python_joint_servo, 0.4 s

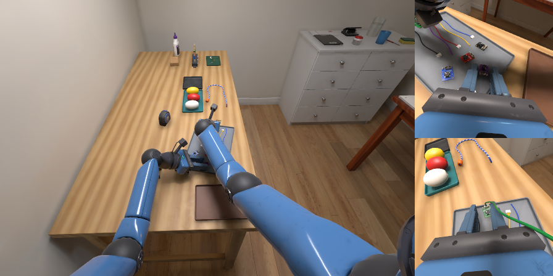R joints -10 47 42 -38 -46 -130, 841 -175 41, 75 -31 -59, -39 -92 0, 30. L joints -13 28 69 55 -74 108, 622 -87 22, 15 -84 -52, -98 -18 0, 30. Torso joints 580. Camera 110 -15 707, 69 -13 -72, -18 -98 0
right.servo_j([-0.183, 0.812, 0.725, -0.661, -0.800, -2.276])
right.gripper.move(0.030)
left.servo_j([-0.223, 0.482, 1.199, 0.962, -1.290, 1.880])
left.gripper.move(0.030)
torso.move(0.580)

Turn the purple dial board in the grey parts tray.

right.servo_j([-0.165, 0.805, 0.721, -0.656, -0.727, -2.376])
right.gripper.move(0.022)
left.servo_j([-0.220, 0.479, 1.222, 0.957, -1.304, 1.896])
